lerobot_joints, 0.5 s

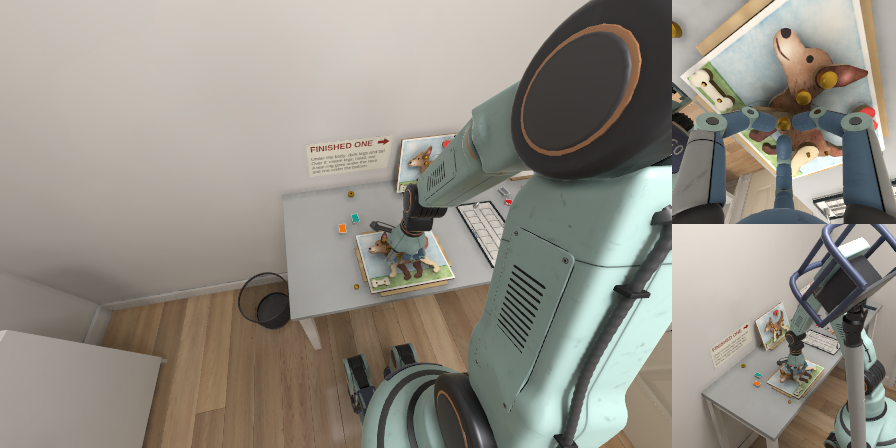R joints 9 14 132 4 24 49, 324 -56 46, 0 0 -100, 48 -88 0, 21, tips 0 -19 133, 16 9 133, -16 9 133. Torso joints 228. Base. Camera 46 195 665, 57 -12 -81, -21 -98 0
{"j1.pos": 9.1, "j2.pos": 14.4, "j3.pos": 131.9, "j4.pos": 3.6, "j5.pos": 24.0, "j6.pos": 49.0, "grip.pos": 15, "thumb_x.pos": 0.0, "thumb_y.pos": -18.5, "thumb_z.pos": 132.5, "index_x.pos": 16.4, "index_y.pos": 9.4, "index_z.pos": 133.2, "middle_x.pos": -15.7, "middle_y.pos": 9.1, "middle_z.pos": 132.6, "t1.pos": 228.0, "forward.pos": 0.0, "left.pos": 0.0, "turn_left.pos": 0.0}

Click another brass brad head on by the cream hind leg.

{"j1.pos": 6.4, "j2.pos": 10.2, "j3.pos": 133.1, "j4.pos": 2.2, "j5.pos": 26.9, "j6.pos": 53.5, "grip.pos": 15, "thumb_x.pos": 0.0, "thumb_y.pos": -19.0, "thumb_z.pos": 132.8, "index_x.pos": 16.6, "index_y.pos": 9.4, "index_z.pos": 133.1, "middle_x.pos": -15.6, "middle_y.pos": 9.2, "middle_z.pos": 132.6, "t1.pos": 228.0, "forward.pos": -0.1, "left.pos": -0.1, "turn_left.pos": 0.0}
